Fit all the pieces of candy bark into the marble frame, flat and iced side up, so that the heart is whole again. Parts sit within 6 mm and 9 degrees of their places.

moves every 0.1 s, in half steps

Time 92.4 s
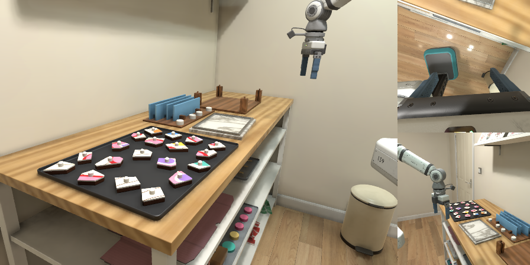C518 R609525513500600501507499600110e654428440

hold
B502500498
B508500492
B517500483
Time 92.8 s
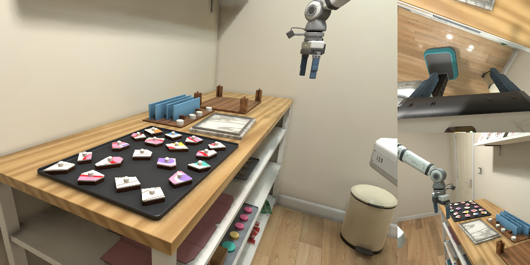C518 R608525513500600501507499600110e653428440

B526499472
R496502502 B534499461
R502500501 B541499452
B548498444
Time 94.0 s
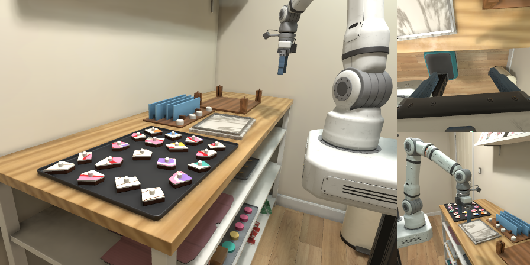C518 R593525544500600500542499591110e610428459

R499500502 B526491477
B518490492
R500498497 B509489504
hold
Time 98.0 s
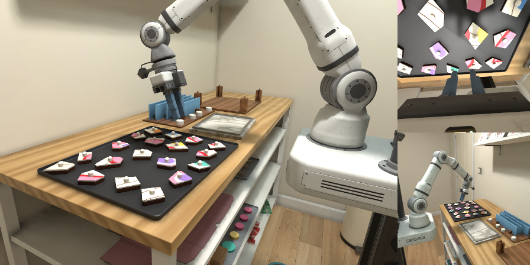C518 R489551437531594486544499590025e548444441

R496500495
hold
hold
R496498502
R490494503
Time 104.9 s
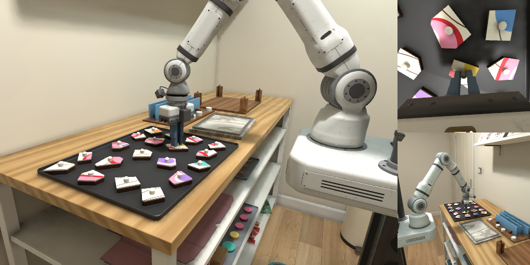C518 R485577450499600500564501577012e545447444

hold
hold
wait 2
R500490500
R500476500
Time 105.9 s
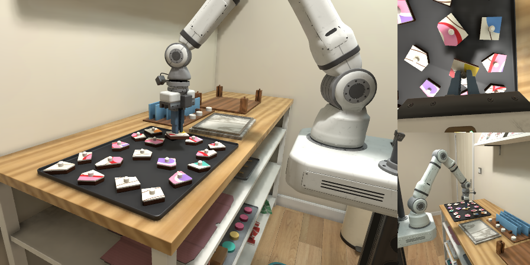C518 R486565451499600500563501578011e552442444

R521434547500490500500
R530440568500486500500
R540454588500482500500
R544470600501480498500
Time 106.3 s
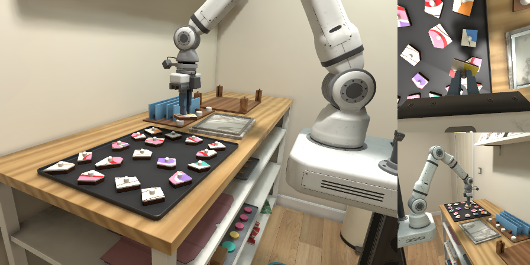C518 R492554466499600499554501584011e562436448

R547486605501480498500
R546496607501480498500
R546500607500478500500
R546500607500478500500
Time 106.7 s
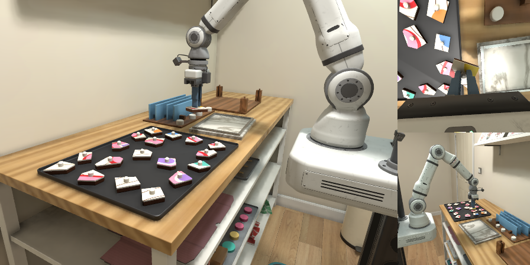C518 R500553485499600499543501590011e567435456

R546500607501478498500
R547500605501480498500
R546500607501478498500
R546500607500478500500
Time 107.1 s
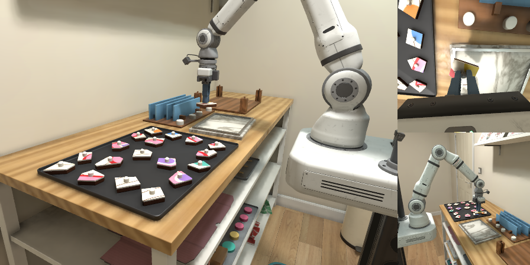C518 R510553506500600499529501596011e569436465

R546500607502478501500
R546502607502480501500
R546500607503480500500
R546500607501478498500
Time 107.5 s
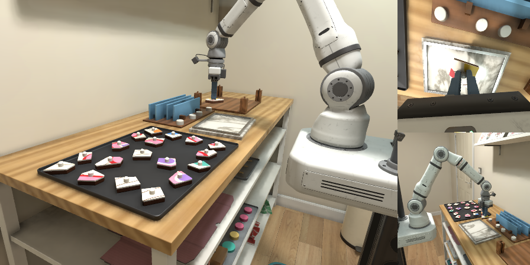C518 R520553531500600499512501599011e571439475

R544500603501478498500
R542500596500480500500
R536500580500484500500
R527500561502488501500
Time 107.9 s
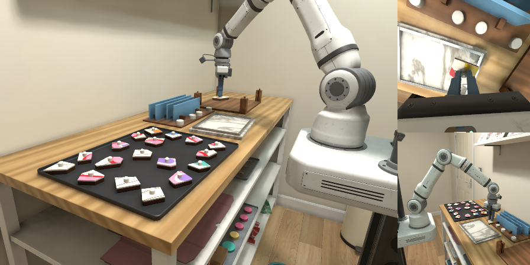C518 R527553547500600498500502600011e573443485

R516500536
R507498517501496498500
R503498507
R500500503500500500500
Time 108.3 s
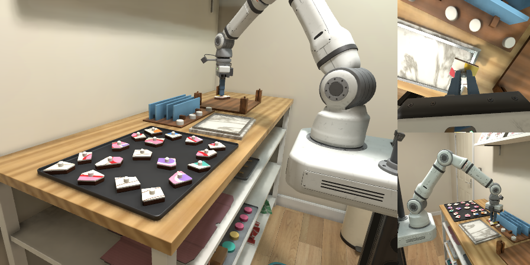C518 R530553553501600499497501600011e573445488

R500500500
hold
hold
R498502499
R498506499
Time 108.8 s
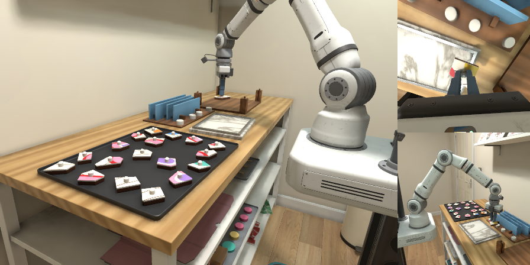C518 R529553553500600499497501600011e574445488

R498516499500498500500
R497528498
R495540497500496500500
R495546497
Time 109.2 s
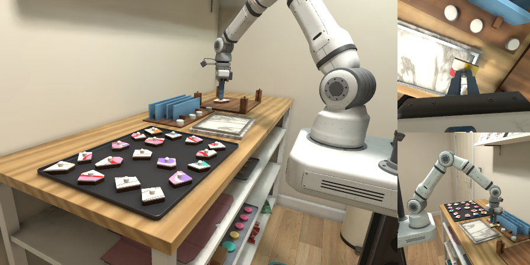C518 R529558552500600499496501600011e572446490

R496544495502498501500
R497536498502498501500
R497522498
R498512499
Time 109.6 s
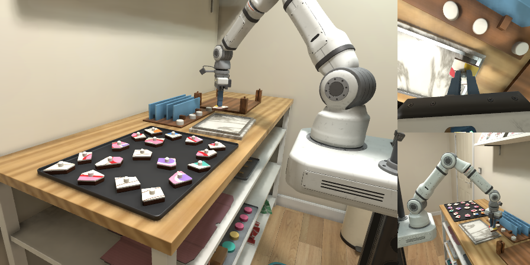C518 R528566552500600500494500600011e570449492

hold
hold
hold
R501502498
R501506498500498500500
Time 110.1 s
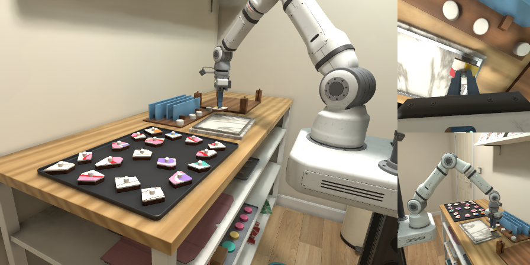C518 R528567551500600500494500600011e569449492

R501512498
R500516500
R500518500
R500518500
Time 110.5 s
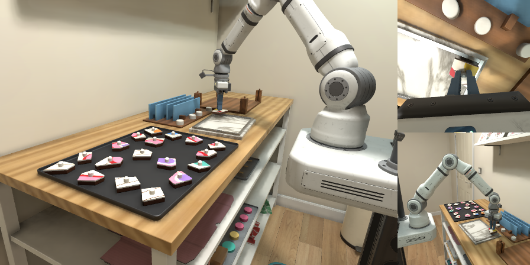C518 R528569551500600500493500600011e569450493

R500518500
R500516500
R499512502
R499508504
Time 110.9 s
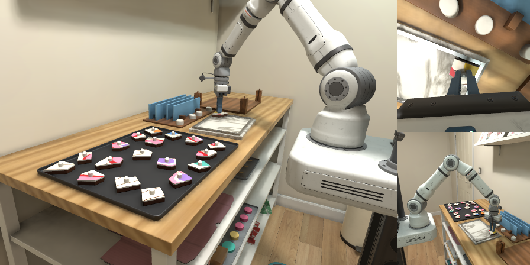C518 R528573552500600500493500600011e568452495

R499506504
hold
R500502500
hold
hold
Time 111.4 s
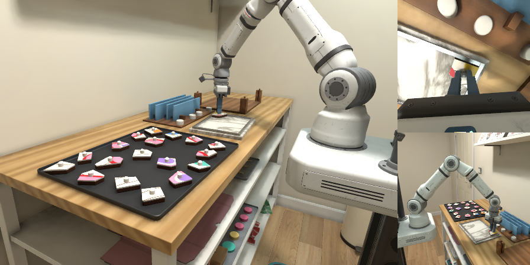C518 R528574552500600500493500600011e567453495

hold
R500498500500500500515
hold
hold
R501498498
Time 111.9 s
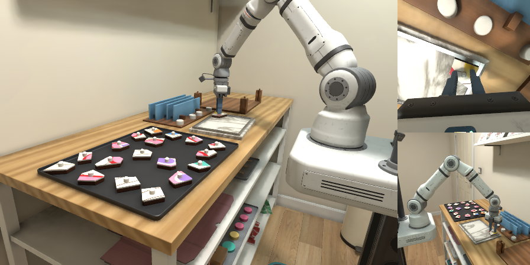C518 R528574552500600500493500600026e567453495

hold
hold
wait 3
R500492500
R500484500
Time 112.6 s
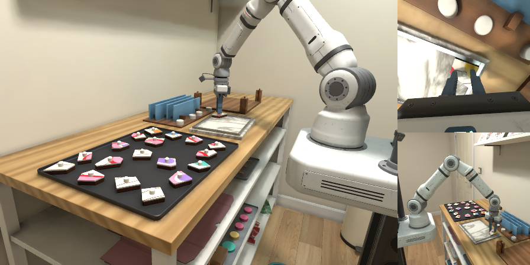C518 R528573552500600500493500600026e567452495

R498474499
R496470495500502500500
R489470485500504500500
R479474468500510500500
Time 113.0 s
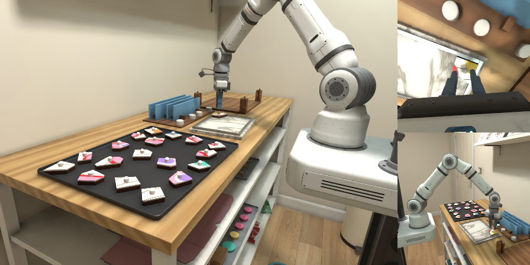C518 R527568551500600500494500600026e569450492

R464482444500516500500
R451492428500522500500
R441498414500526500500
R436500407500528500500
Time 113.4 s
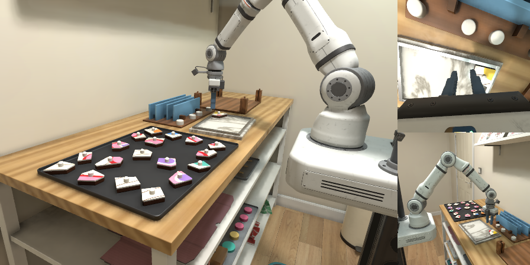C518 R519566540500600500506500600026e565446485

R435500402498530499500
R434500401498530499500
R434500403500530500500
R434498403499528502500
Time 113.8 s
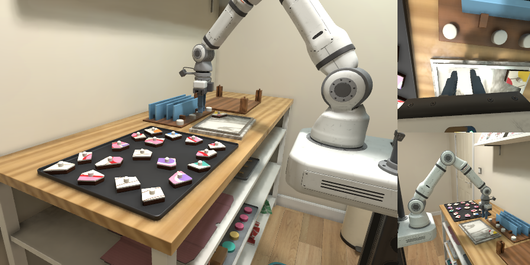C518 R504566518500600500529499596026e559445475

R435498402499528502500
R435500402499530502500
R434502403500530500500
R434500403500530500500
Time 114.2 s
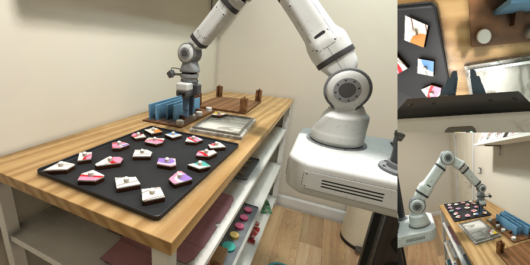C518 R491566498500600500548500588026e553445466

R434500403500530500500
R432498402499530502500
R434500403497528500500
R434504406499528502500
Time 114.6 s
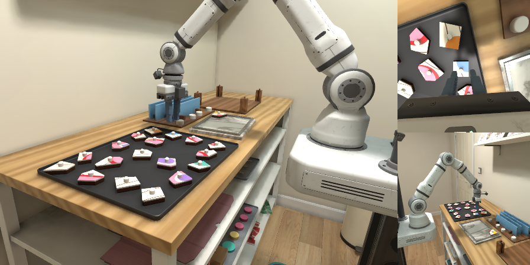C518 R478565478500600500565500576026e546447457

R441508414500526500500
R449508424500524500500
R462510446499516502500
R477510466499510502500
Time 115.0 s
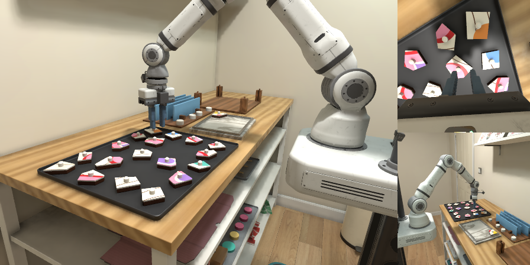C518 R467567462500600501576500564026e540451450

R490510483
hold
hold
R500500503
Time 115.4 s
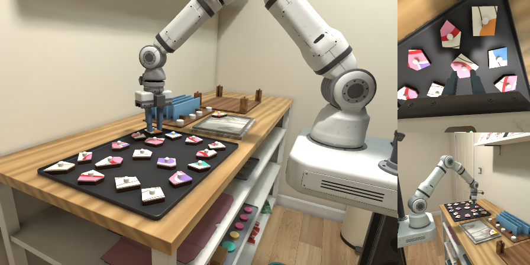C518 R466569460500600500578500563026e539452449

hold
hold
hold
R501506498
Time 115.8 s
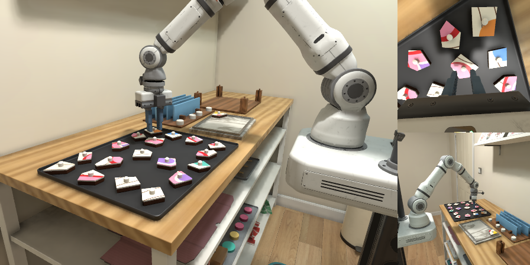C518 R466569460500600500578500563026e539453449

R500514500
R500524500
R499530502500502500500
R500530500
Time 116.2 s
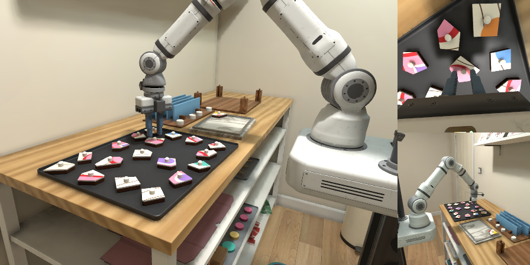C518 R466574460500600500578500563026e537455449

R500524500
R501518498
R501510498
R500504500
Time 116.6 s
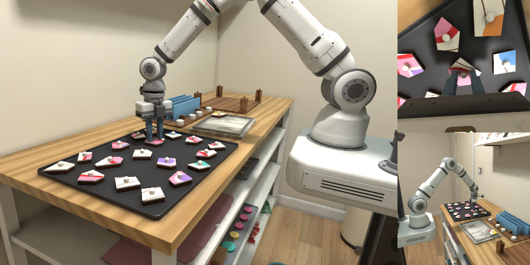C518 R466577460500600500578500562026e535456449

hold
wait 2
R500500500500500500474
hold
hold
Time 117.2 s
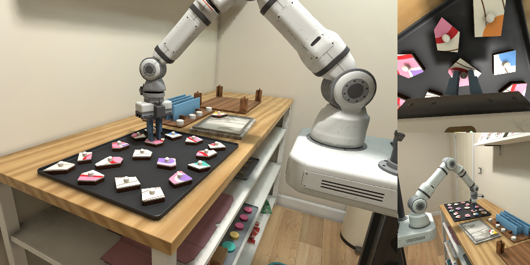C518 R466577460500600500578500562014e535457450

hold
hold
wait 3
R500490500
R500480500
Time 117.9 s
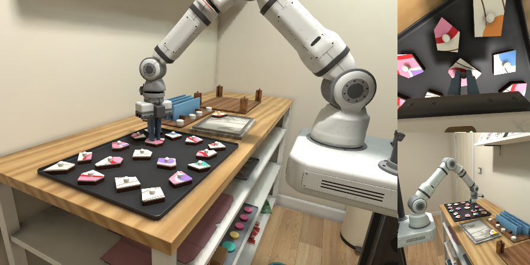C518 R466577460500600500578500562011e535456449

R500468500
R503462502500498500500
R509458509500494500500
R516460519500490500500
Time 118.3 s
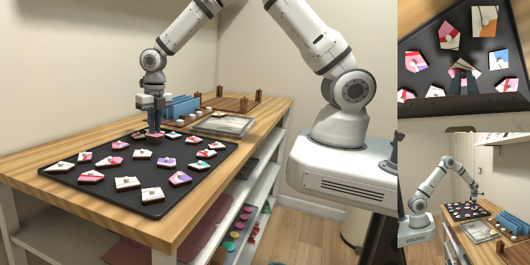C518 R466570461499600500577500564011e539453449

R528470537500484500500
R539482552500476500500
R551494569498468499500
R559498579500464500500
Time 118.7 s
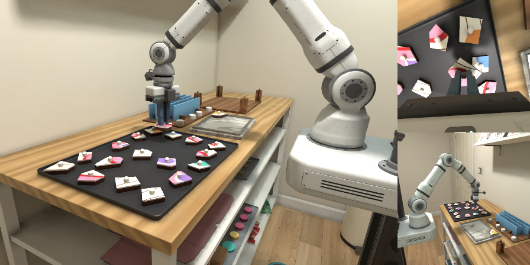C518 R474566471499600500566501575011e544448454

R563500584501462498500
R563498584501462498500
R563498584501462498500
R563500584500462500500
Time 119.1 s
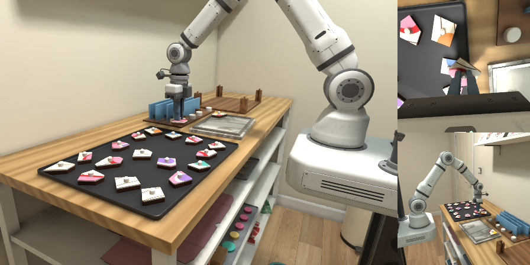C518 R486566488500600500544500590011e551445462

R564500583500462500500
R564500583501460498500
R563498584501460498500
R563498584502462501500
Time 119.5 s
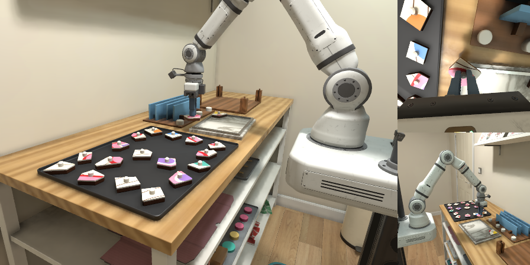C518 R497566503500600500521500598011e557444469

R563498584502462501500
R563500584501462498500
R561500583501462498500
R560502580500462500500
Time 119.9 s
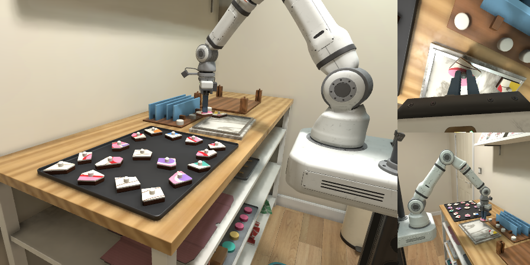C518 R510566520500600500495500600011e563444477

R555502574502464501500
R548504564503470500500
R533506546501478498500
R522506531500486500500
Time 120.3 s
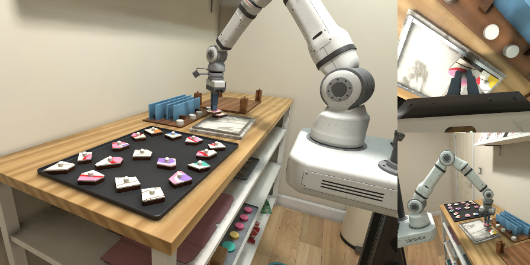C518 R521567535500600501470500595011e567445484

R511504515
R504502505
hold
hold
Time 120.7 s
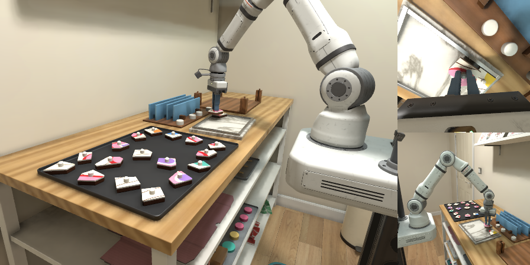C518 R522567537500600501468499595011e567446485

hold
R500502500
R500506500500498500500
R500512500
R500516500
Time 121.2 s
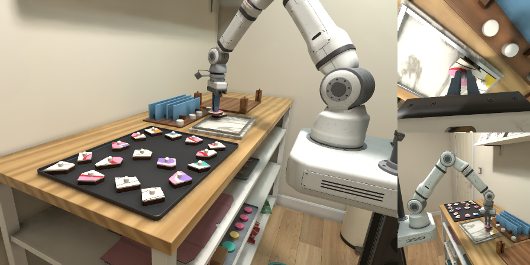C518 R522569538500600501467499594011e567446486

R500518500
R500520500
R500518500
R500516500
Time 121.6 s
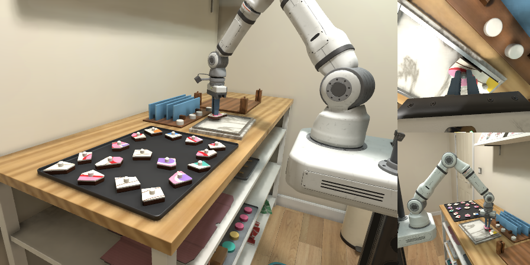C518 R522572538500600501467499594011e565448487

R500512503
R499508504
R499506504
R499504502
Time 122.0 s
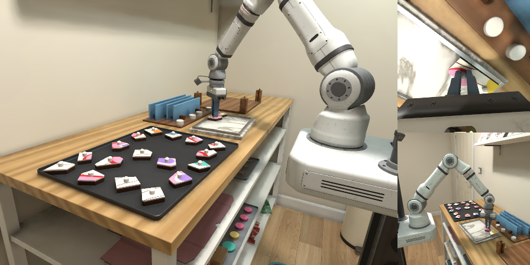C518 R522575538500600500467500594011e564449488

hold
hold
R499500502500500500515
R499498502
